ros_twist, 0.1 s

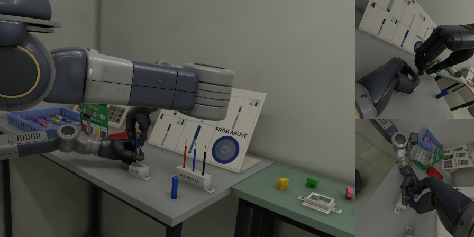R 523 6 971, 5 -8 -100, 7 99 -7, 12, tips 16 33 123, 25 60 125, 6 60 126, -10 42 56, -22 42 51. L 527 -3 917, 11 -96 -26, -99 -11 0, 0, tips 17 -42 122, 18 -49 123, 6 -45 63, -10 -43 56, -22 -42 51. Base. Camera -84 -656 1248, 75 63 -22, 66 -75 8

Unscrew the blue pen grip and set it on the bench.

right_twist: {linear: {x: -0.002, y: -0.003, z: 0.003}, angular: {x: 0.06, y: -0.09, z: -1.45}}
right_gripper: {position: 0.011}
right_thumb: {thumb_x: 0.000, thumb_y: 0.000, thumb_z: 0.000}
right_index: {index_x: 0.000, index_y: 0.000, index_z: 0.000}
right_middle: {middle_x: 0.000, middle_y: 0.000, middle_z: 0.000}
right_ring: {ring_x: 0.000, ring_y: 0.000, ring_z: 0.000}
right_little: {little_x: 0.000, little_y: 0.000, little_z: 0.000}
left_twist: {linear: {x: 0.001, y: 0.004, z: 0.000}, angular: {x: 0.00, y: 0.00, z: 0.00}}
left_gripper: {position: 0.000}
left_thumb: {thumb_x: 0.000, thumb_y: 0.000, thumb_z: 0.000}
left_index: {index_x: 0.000, index_y: 0.000, index_z: 0.000}
left_middle: {middle_x: 0.000, middle_y: 0.000, middle_z: 0.000}
left_ring: {ring_x: 0.000, ring_y: 0.000, ring_z: 0.000}
left_little: {little_x: 0.000, little_y: 0.000, little_z: 0.000}
cmd_vel: {linear: {x: 0.000, y: 0.000}, angular: {z: 0.00}}
